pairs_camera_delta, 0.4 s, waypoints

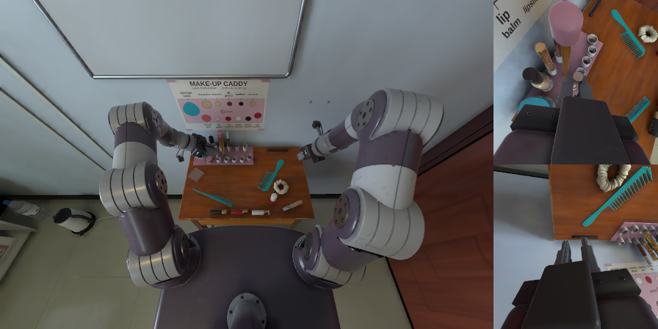R 245 -38 776, -16 18 97, -94 26 -21, 23. L -152 -67 855, 66 17 73, 35 79 -50, 15. Base. Head 0 57. Camera 1551, 0 -54 -84

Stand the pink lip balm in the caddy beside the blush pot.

R: position x=+0 y=+0 z=+0 | L: position x=+1 y=+7 z=+8 grip=-15 | base forward=+0 left=+0 turn_left=+0.0 | head pan=+0.1 tilt=-0.1
